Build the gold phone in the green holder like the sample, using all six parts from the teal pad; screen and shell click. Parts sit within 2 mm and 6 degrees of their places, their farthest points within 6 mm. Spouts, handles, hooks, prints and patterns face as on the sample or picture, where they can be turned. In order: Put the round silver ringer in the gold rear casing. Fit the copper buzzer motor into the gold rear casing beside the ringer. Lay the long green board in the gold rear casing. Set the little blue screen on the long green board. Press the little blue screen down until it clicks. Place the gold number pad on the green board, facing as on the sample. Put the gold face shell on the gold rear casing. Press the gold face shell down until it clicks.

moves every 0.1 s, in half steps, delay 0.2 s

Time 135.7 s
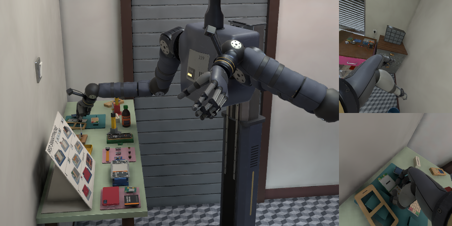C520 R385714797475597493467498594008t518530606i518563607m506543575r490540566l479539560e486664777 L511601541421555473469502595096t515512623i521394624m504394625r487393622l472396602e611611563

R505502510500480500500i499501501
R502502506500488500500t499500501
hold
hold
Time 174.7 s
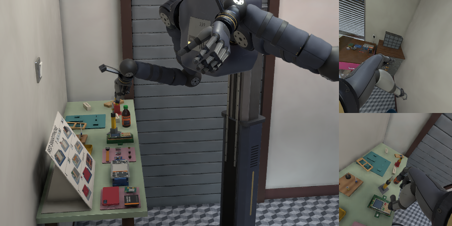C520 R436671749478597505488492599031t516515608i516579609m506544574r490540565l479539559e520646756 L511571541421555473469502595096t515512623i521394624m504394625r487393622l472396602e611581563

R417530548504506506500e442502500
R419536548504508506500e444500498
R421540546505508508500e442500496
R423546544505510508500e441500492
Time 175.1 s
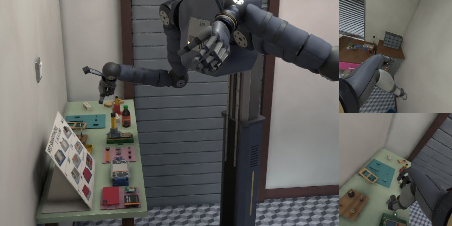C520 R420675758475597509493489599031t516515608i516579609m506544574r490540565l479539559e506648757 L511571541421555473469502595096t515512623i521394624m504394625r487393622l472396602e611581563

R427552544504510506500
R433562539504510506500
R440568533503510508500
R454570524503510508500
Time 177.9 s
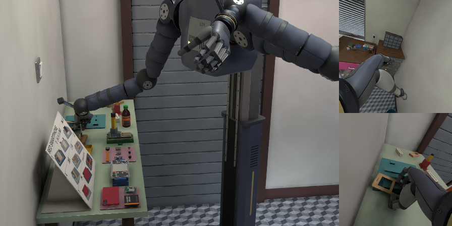C520 R387714778468592522518483597027t517518606i516576608m506544574r490540565l478539559e473646744 L511571541421555473469502595096t515512623i521394624m504394625r487393622l472396602e611581563

Rm500500497r500500497
Rm500500497r500500497l500501498
R500496500m500500497
R500494500
R500492500m500500498r500501499l500501498
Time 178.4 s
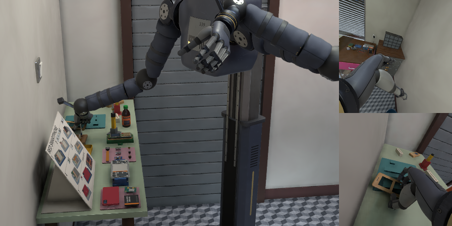C520 R387714778468592522518483597026t517519606i516576607m506544569r490540561l479540555e473646744 L511571541421555473469502595096t515512623i521394624m504394625r487393622l472396602e611581563

R500488500
R500486500
R500484498
hold
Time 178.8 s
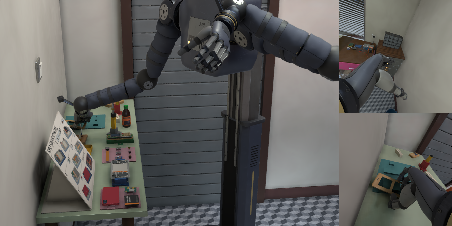C520 R387713778468592522518483597026t517519606i516576607m506544567r490541560l479541554e474646745 L511571541421555473469502595096t515512623i521394624m504394625r487393622l472396602e611581563

R500496500
hold
hold
R500510502490500501500e501498512
R500518502482498499500
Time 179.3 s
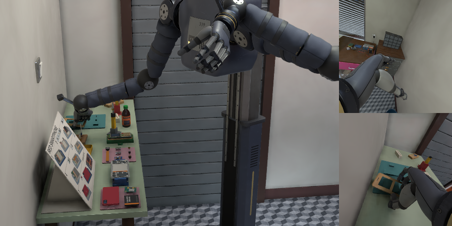C520 R387710778468592522518483597026t517519606i516576607m506544567r490541560l479541553e475646745 L511571541421555473469502595096t515512623i521394624m504394625r487393622l472396602e611581563

R500516502486498499500
R500512500492500499500
R500508500
hold
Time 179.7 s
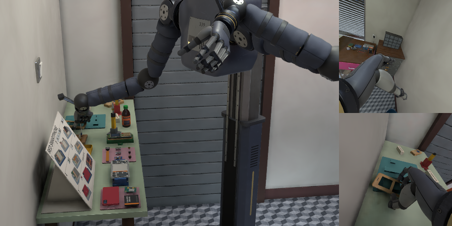C520 R387713778468594514517492598026t517519606i516576607m506544567r490541560l479541553e475646747 L511571541421555473469502595096t515512623i521394624m504394625r487393622l472396602e611581563

hold
hold
R500498500t499502500r500501499
R500496500t500501500i500499500r500501500
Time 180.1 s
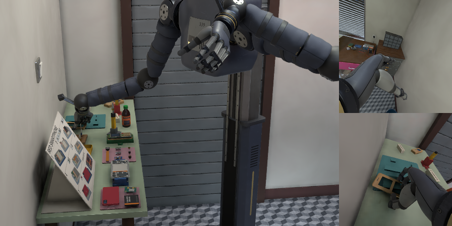C520 R387714778468594512517493598026t517519606i516576607m506544567r490541560l479541553e474646747 L511571541421555473469502595096t515512623i521394624m504394625r487393622l472396602e611581563

R500498500508500501500t500499500i500501500r500499500
R500502498516500501500t499498500i499503501r500499501
R500506498520500500500t500497501i499503502
R500506500520500500500t500497502m500500501l500500501
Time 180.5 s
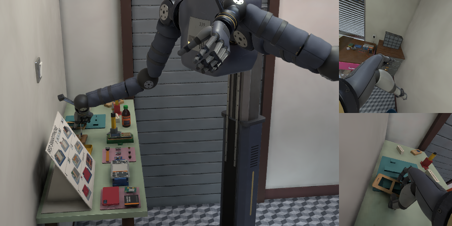C520 R387714778468593516517489598027t517518607i516577607m506544567r491541559l479541553e474646747 L511571541421555473469502595096t515512623i521394624m504394625r487393622l472396602e610581563

R500504500512500501500t500498502m500500504r500500502
Rl500499502
Rm500500505r500500504
Rr500500504l500500502
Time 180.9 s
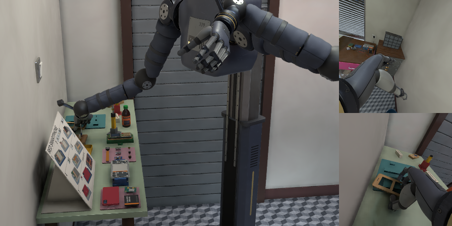C520 R387715778467591526517478596032t516515609i515580609m506544569r491541561l478541554e472645744 L511571541421555473469502595096t515512623i521394624m504394625r487393622l472396602e611581563

Rm500500503r499500502l500500502
Rt500503497i501496498m500500502r499500502l501499504
Rt500504497i501495498
hold
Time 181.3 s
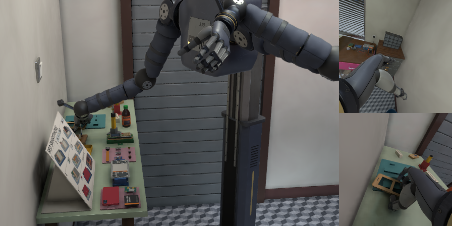C520 R387715778467591526517478596032t516515609i515579609m506544573r490541564l478540557e472645744 L511571541421555473469502595096t515512623i521394624m504394625r487393622l472396602e611581563

Rt500501500i500499500
Rt500503500i500496499m500500498r500500498l500500499
Rm500500497r500500497l500500497
Rm500500497
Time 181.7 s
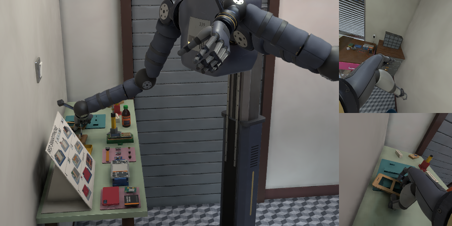C520 R387715778467591526517478596027t516518606i516577608m506544574r490540566l479539559e472645744 L511571541421555473469502595096t515512623i521394624m504394625r487393622l472396602e611581563

Rm500500497r500500497l501500497
hold
Rm500500497r500500497l500501498
R500496500
R500492500m500500497r500501498l500501499
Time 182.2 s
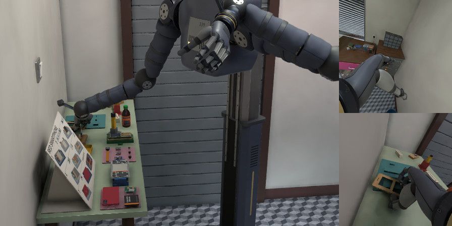C520 R387715778467591526517478596027t516517607i516576608m506544570r490540562l479539555e472645744 L511571541421555473469502595096t515512623i521394624m504394625r487393622l472396602e611581563

R500488500
R500486500
R500484500
hold
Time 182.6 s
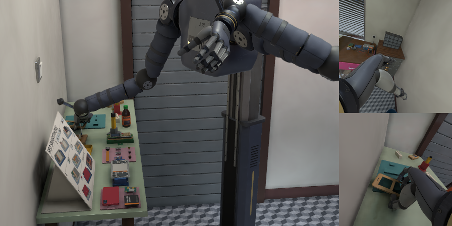C520 R387713778467591526517478596027t516518607i516576608m506544567r490541560l479540554e473646744 L511571541421555473469502595096t515512623i521394624m504394625r487393622l472396602e611581563

hold
hold
R500482500
R502462500502498502500
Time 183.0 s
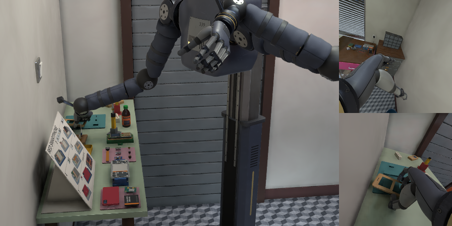C520 R387711778467591526517478596027t516518607i516576608m506544566r490541560l479540554e474646745 L511571541421555473469502595096t515512623i521394624m504394625r487393622l472396602e611581563

R508444497502494502500
R515430491502492504500
R529416484502490504500
R542410475502490504500e561504532
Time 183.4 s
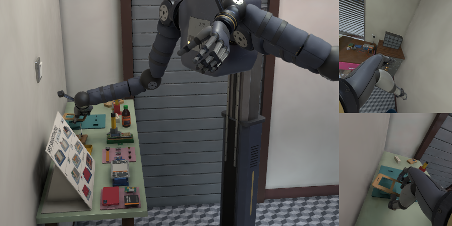C520 R388702778466590526515478596027t516518607i516576608m506544566r490541560l479540554e478647747 L511571541421555473469502595096t515512623i521394624m504394625r487393622l472396602e611581563

R553416462500490502500
R565426453498490502500
R572440444498490502500
R575452436498490500500e564504501
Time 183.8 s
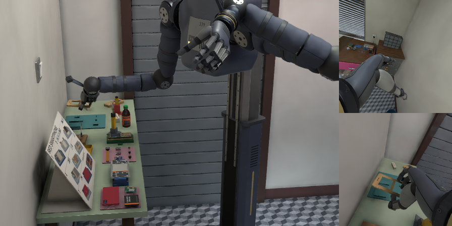C520 R396685772462589525509477597027t516518607i516576608m506544566r490541560l479540554e491648753 L511571541421555473469502595096t515512623i521394624m504394625r487393622l472396602e611581563

R579462432496490500500e562502499
R581472432496492500500e566500495
R585488433494492498500e571498491
R590502437494492498500e577494490
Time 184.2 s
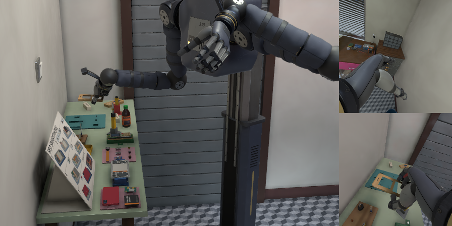C520 R414673757459589519501480598027t516518607i516576608m506544566r490541560l479540554e506649754 L511571541421555473469502595096t515512623i521394624m504394625r487393622l472396602e611581563

R588526447494492498500e584488494
R583550458492492499500e581478504
R568574471490492497500e553472532
R551590484490492497500e518470555
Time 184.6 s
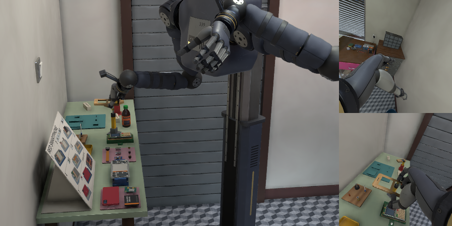C520 R434675744459590512494484599027t516518607i516576608m506544566r490541560l479540554e522647753 L511571541421555473469502595096t515512623i521394624m504394625r487393622l472396602e611581563

R534594493490494495500e496476552
R520590498490494495500e494486531
R510576499488494495500e499494512
R506560500487496493500e500498504
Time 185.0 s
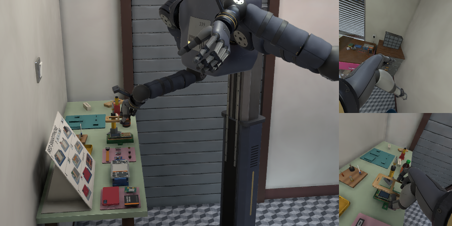C520 R444695740461592503489491599027t516518607i516576608m506544566r490541560l479540554e529641761 L511570542421555473469502595096t515512623i521394624m504394625r487393622l472396602e611581563

R502542502e496500500
R500530502e496502498
R500516500
hold
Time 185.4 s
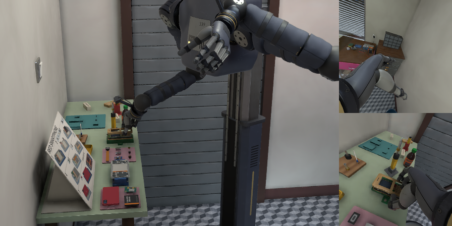C520 R445707740464593497486498599027t516518607i516576608m506544566r490541560l479540554e528641763 L511571541421555473469502595096t515512623i521394624m504394625r487393622l472396602e611581563

R500500500498500500500
hold
hold
R500504500
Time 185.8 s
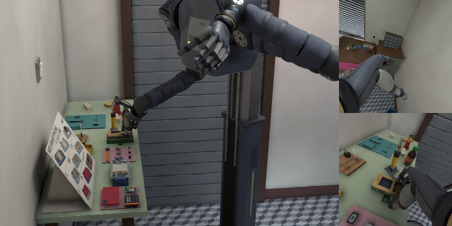C520 R445708740464593496486499599027t516518607i516576608m506544566r490541560l479540554e528641763 L511571541421555473469502595096t515512623i521394624m504394625r487393622l472396602e611581563

R500508498502500498500
R498508500
R498506502
R500506502
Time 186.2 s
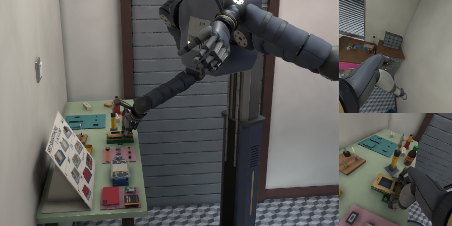C520 R445709740464593496486499599027t516518607i516576608m506544566r490541560l479540554e528641762 L511571541421555473469502595096t515512623i521394624m504394625r487393622l472396602e611581563

R500504502
R500504500
hold
R500502500
